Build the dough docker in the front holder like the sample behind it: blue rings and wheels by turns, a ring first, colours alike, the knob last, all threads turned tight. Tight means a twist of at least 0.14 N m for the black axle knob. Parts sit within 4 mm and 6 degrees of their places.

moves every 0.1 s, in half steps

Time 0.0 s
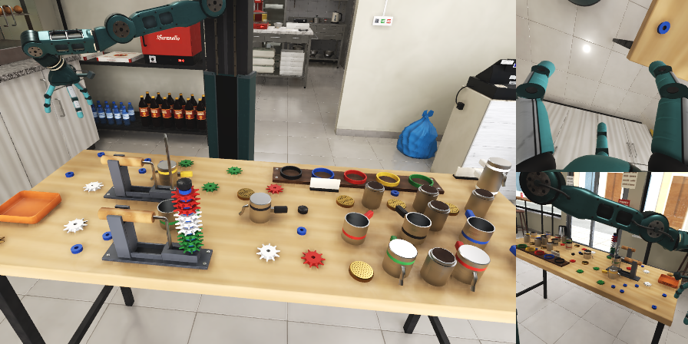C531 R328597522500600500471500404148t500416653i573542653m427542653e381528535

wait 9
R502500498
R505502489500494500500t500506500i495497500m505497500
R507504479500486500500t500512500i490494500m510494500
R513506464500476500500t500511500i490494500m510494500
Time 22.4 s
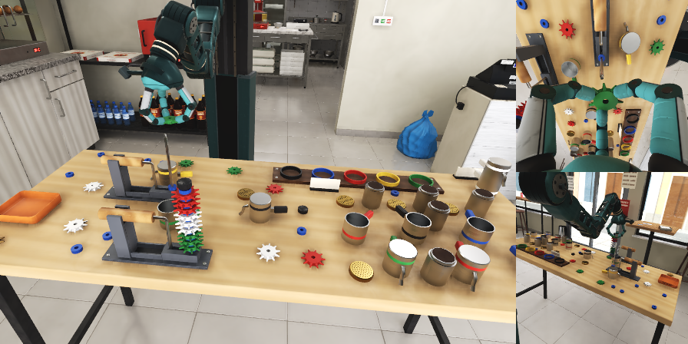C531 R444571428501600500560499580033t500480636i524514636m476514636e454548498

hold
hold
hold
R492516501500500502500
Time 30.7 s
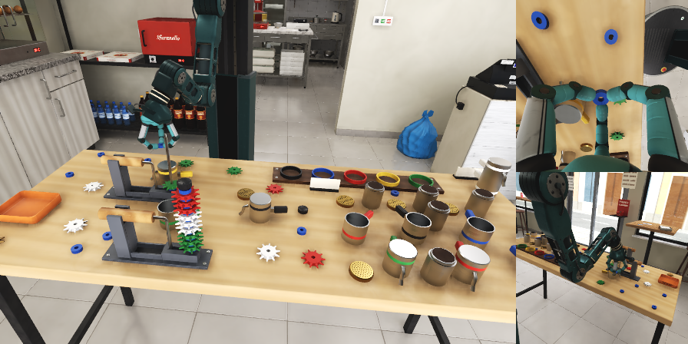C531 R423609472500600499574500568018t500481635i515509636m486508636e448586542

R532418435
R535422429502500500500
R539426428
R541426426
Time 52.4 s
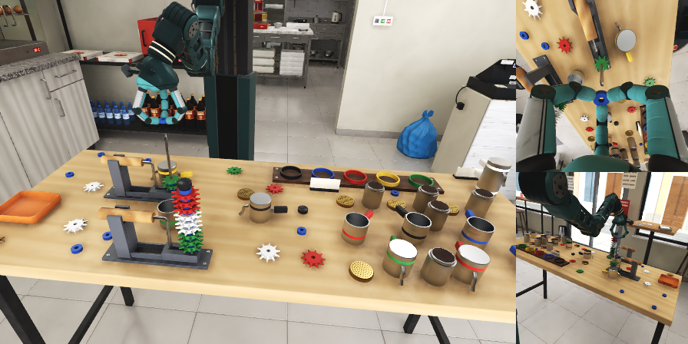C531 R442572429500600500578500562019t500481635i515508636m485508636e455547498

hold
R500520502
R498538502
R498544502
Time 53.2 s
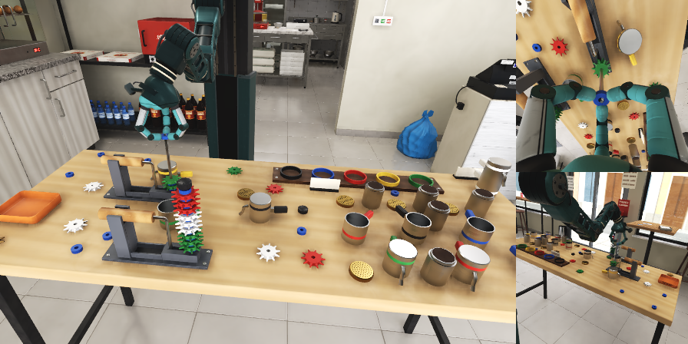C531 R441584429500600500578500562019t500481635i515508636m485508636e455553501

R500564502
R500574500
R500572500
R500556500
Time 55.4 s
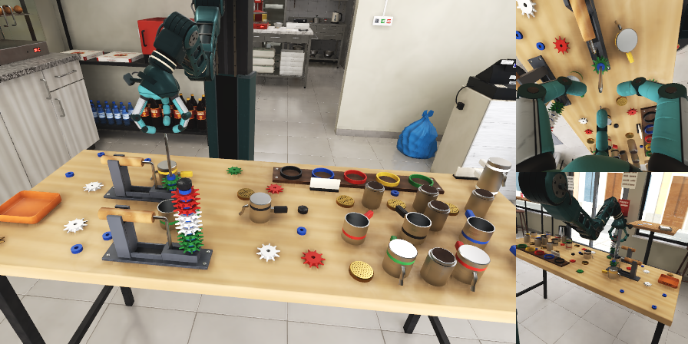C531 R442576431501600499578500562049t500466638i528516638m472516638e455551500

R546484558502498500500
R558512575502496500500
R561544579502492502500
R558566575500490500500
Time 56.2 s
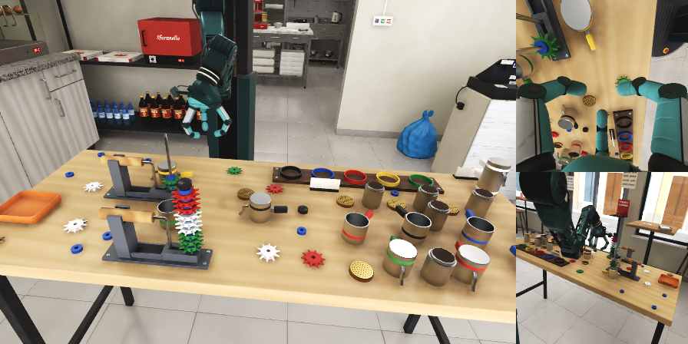C531 R466593457500600500570500571050t500466638i529516638m471516638e466574521

R564586544500482500500
R562590540500482500500
R555590533500484498500
R546588526500486498500
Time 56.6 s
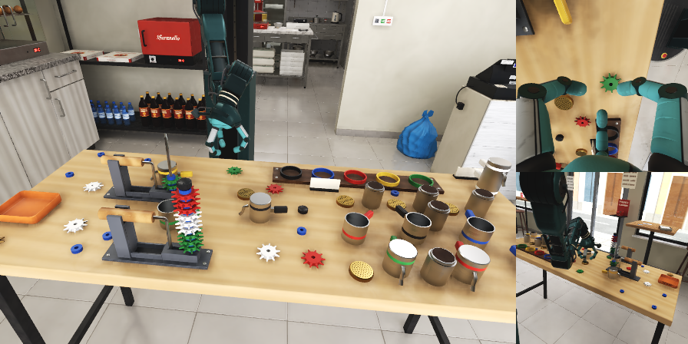C531 R478611465500600500560500580050t500466638i529516638m471516638e469582535

R530574516500490500500
R515554508500494500500
R504528503
hold
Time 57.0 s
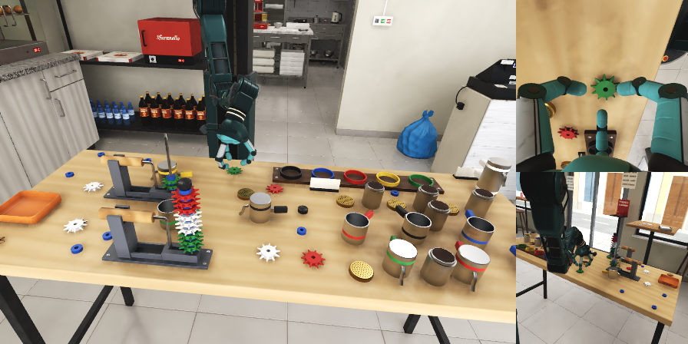C531 R482623467500600500557500582050t500467638i529516638m471516638e468585540

R500500500
hold
R500502500
R500520498
R500538498502498500500
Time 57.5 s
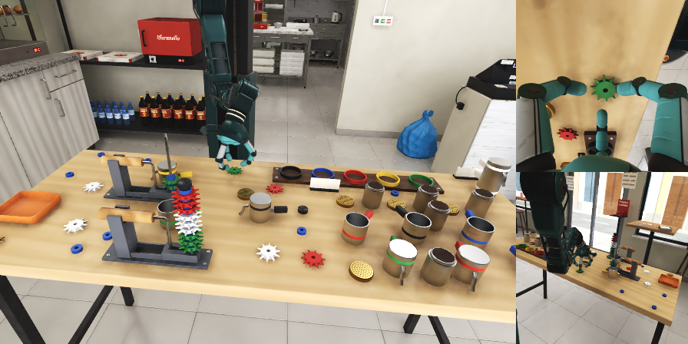C531 R482625467500600500556500583050t500467638i529516638m471516638e468585540

R500542500
R500532500
R500518500
hold
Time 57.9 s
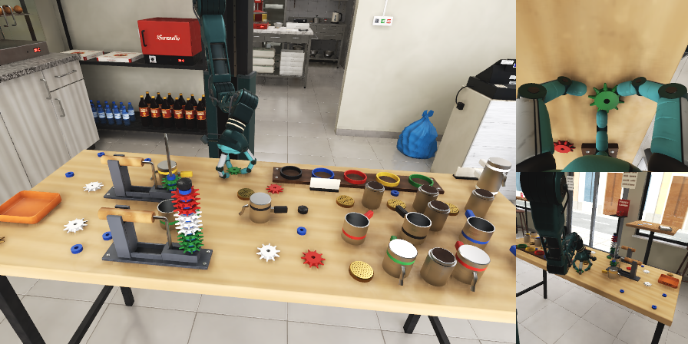C531 R482631467500600501556499583049t500467638i529516638m472516638e468586541

hold
Rt500503499i498499499m502499499
Rt500506499i496498499m504498499
Rt500505499
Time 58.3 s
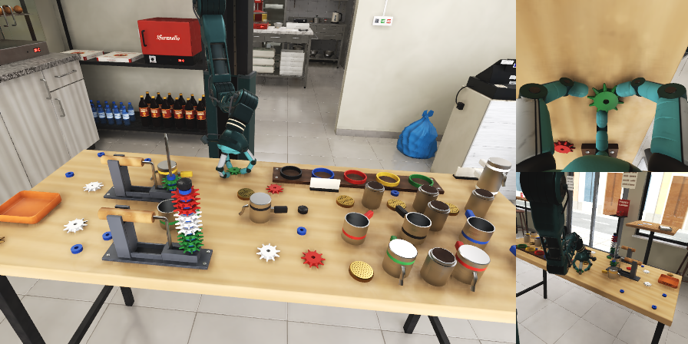C531 R482631467500600501556499583044t500471637i527515637m473515637e468586541

Ri496498499m504498499
Rt500502500i495497500m505497500
Rt500507500i499500500m501500500
Rt500505500
Ri500500499m500500499
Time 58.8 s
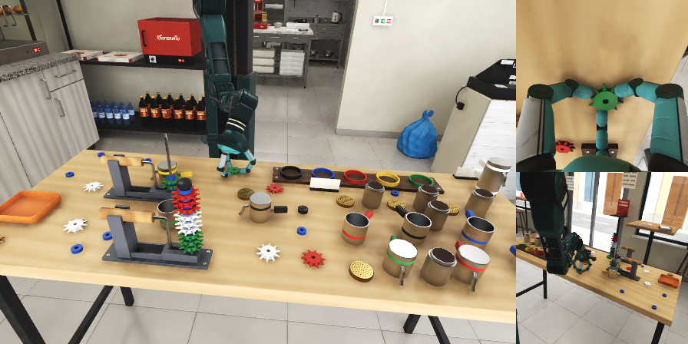C531 R482631467500600501556499583038t500477637i526515637m474515637e468586541

Rt500502500
Rt500502500
Rt500502500
Rt500502500
Rt500502500
Rt500502500
Rt500502500
hold
Rt500502500
hold
Rt500499499i497498499m503498499
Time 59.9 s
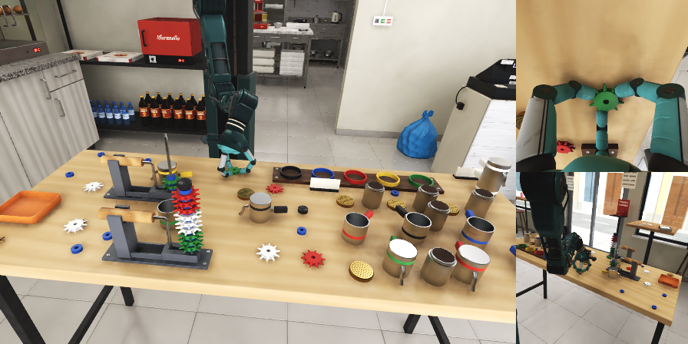C531 R482631467500600501556499583037t500480637i526515637m474515637e468586541

Rt500501497i495497497m505497497
hold
hold
R500486500498500500500m504498499
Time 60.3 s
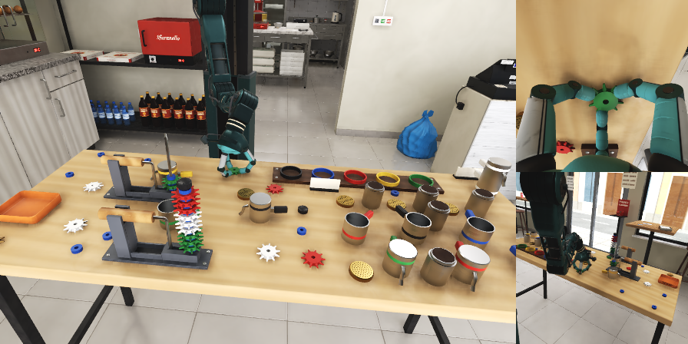C531 R482631467500600501556499583034t500480635i524514635m476514635e468586541

R498468498
R492442489
R485424478500502500500
R475410463
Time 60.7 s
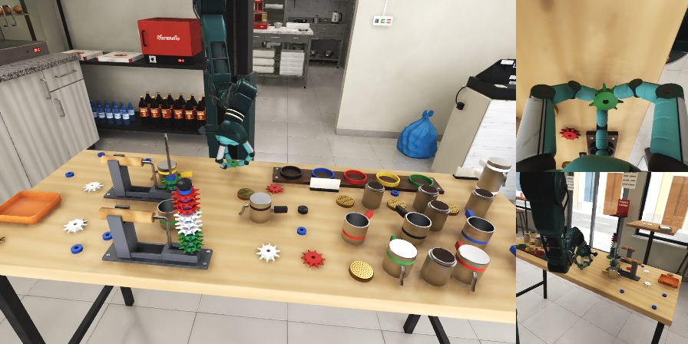C531 R481621465500600500556500583034t500480635i524514635m476514636e468584538

R468408454
R460408445500502500500
R458412441
R456414439500502500500
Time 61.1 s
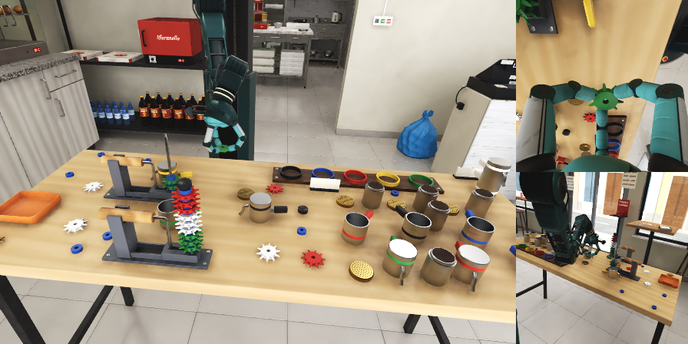C531 R474602454500600500557500582034t500480635i524514635m476514636e468577525

R454416442500504500500
R450418442
R444420443
R436424446500502500500
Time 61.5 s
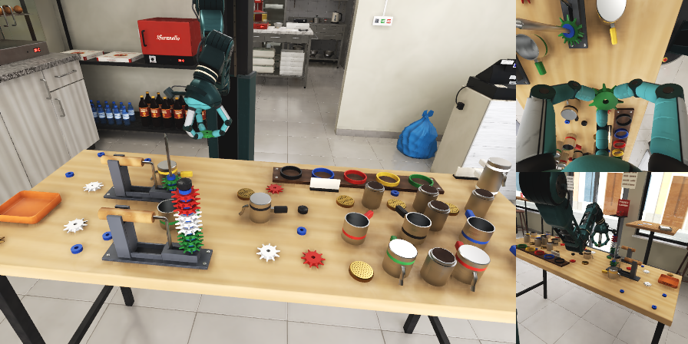C531 R463586442500600500559500581034t500480635i524514635m476514636e465565511

R431430449
R427442449498502500500
R427454449
R442470457
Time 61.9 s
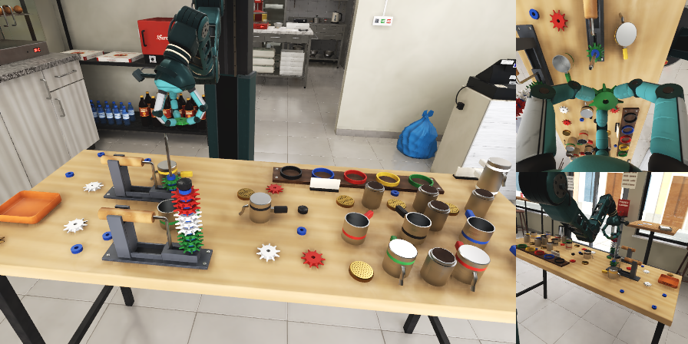C531 R449573432500600500560500580034t500480635i524514635m476514636e457553501

R460482469
R480494485
R493498495
hold
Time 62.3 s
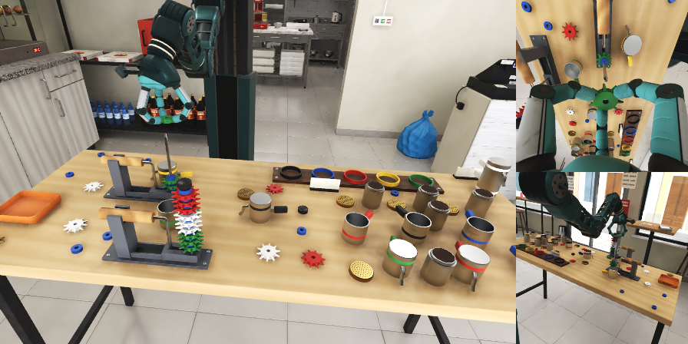C531 R443571428500600499560500580034t500480635i524514635m476514636e454548498

hold
hold
R490514501502502502500
R480530503
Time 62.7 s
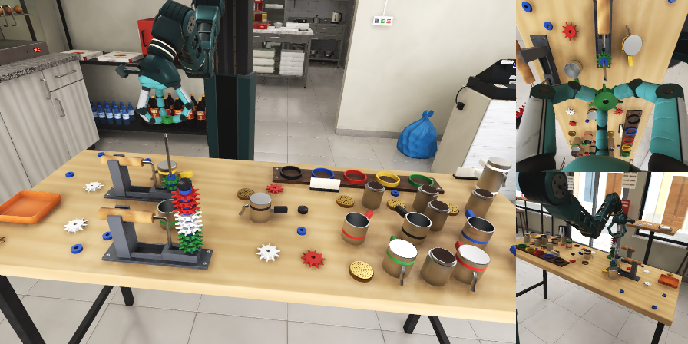C531 R443572428500600499560500580034t500480635i524514635m476514636e454549498

R482540504502500500500
R490540501
R496536501
R500530500
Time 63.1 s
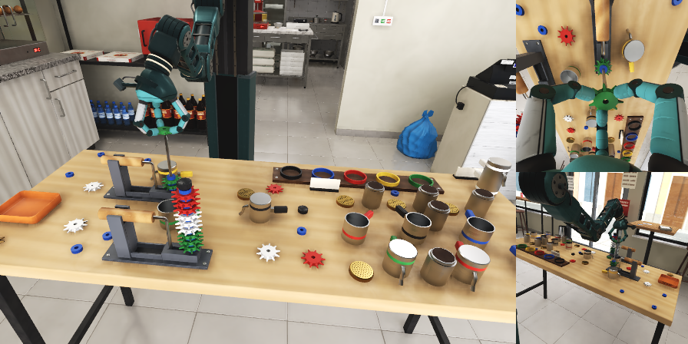C531 R440580428500600500560500580034t500480635i524514635m476514636e452552500

R500532502
R500538500
R500552500
R500564500
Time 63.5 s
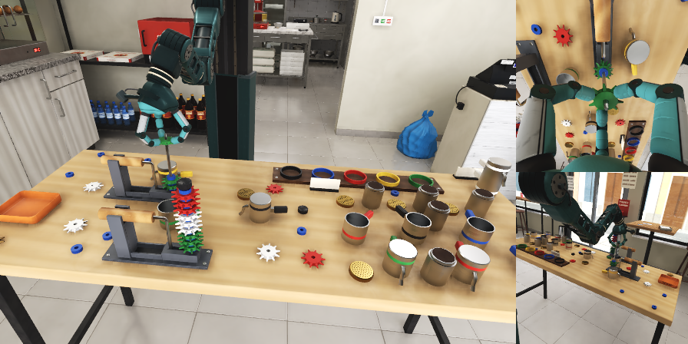C531 R440588428500600500560500580034t500480635i524514635m476514636e453556503

R500568500
R500562500
R500548500
R500532500
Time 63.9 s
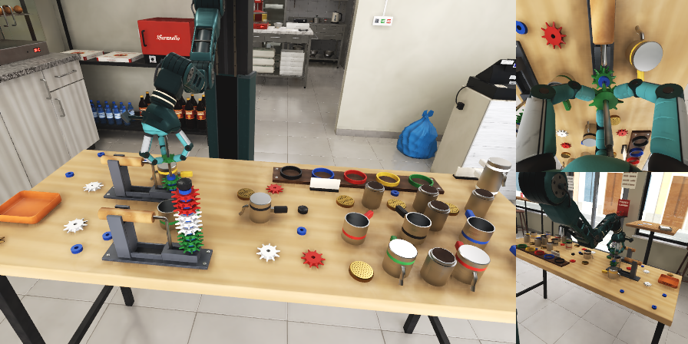C531 R440600428500600501560499580034t500480635i524514635m476514636e453560506

R500514500
hold
hold
Rt500501500i497498499
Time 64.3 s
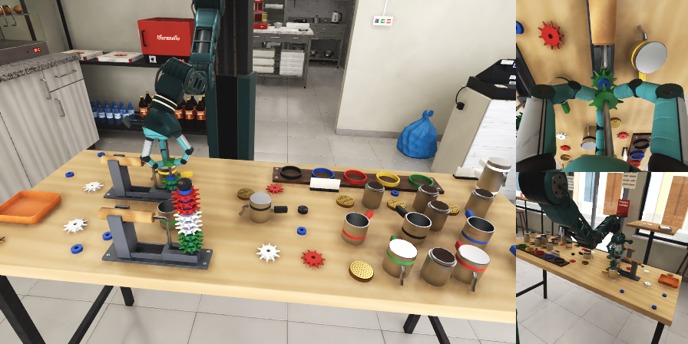C531 R440602428500600500560500580034t500480635i524514635m476514636e453560506

Rt500498501i499499500m501499499
R500498500t500492502i502501502m498501501
R500494500t500488503i505503502m495503502
R500480500t500489502i505503502m495503502
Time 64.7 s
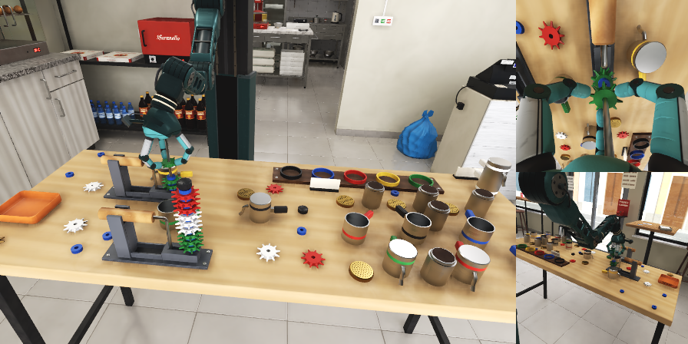C531 R440601428500600500560500580044t500471638i527515637m473515637e453560506

R500462500
R500436500
R500414500
R500406500
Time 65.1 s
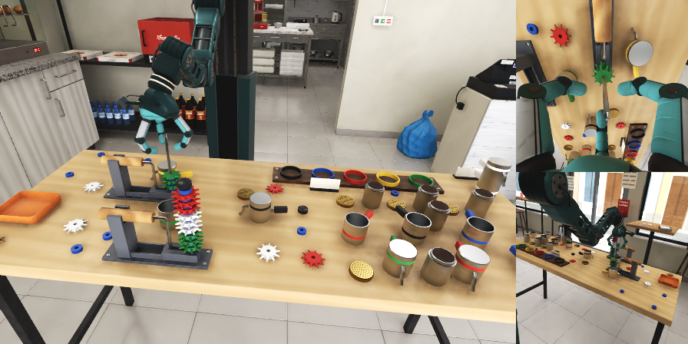C531 R440587428500600500560500580050t500467638i529517638m471517638e453557504

R498410502
R492428515500500500500
R482448529500502500500
R465476553
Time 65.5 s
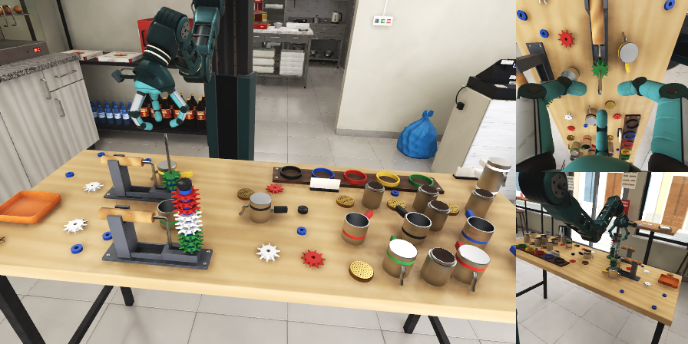C531 R438574432500600500561500580050t500467638i529517638m471517638e452553501

R451498575500504500500
R447526584500508500500
R448546581502510500500
R450564577502510500500
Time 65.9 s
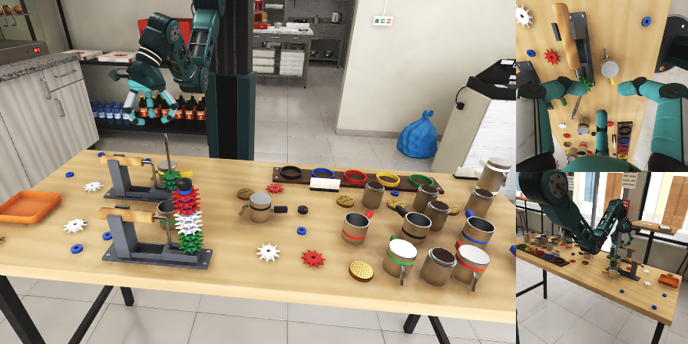C531 R427580449500600499565501576050t500467638i529517638m471517638e446564510

R453572575502510500500
R457574570502510502500
R457574570502510502500
R455572571500510500500
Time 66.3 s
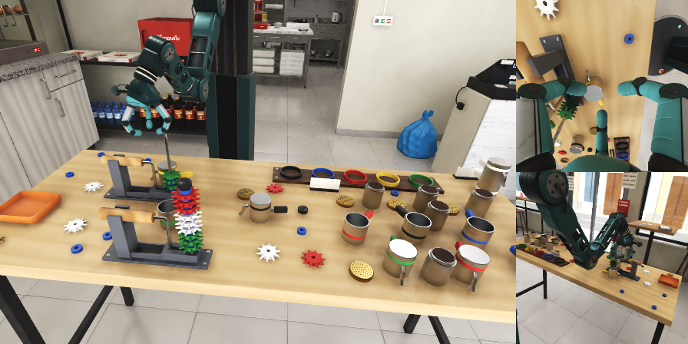C531 R418595463500600500570500572050t500467638i529517638m471517638e443577524

R455572573500508500500
R455574571500506500500
R456576566
R461578560500502500500
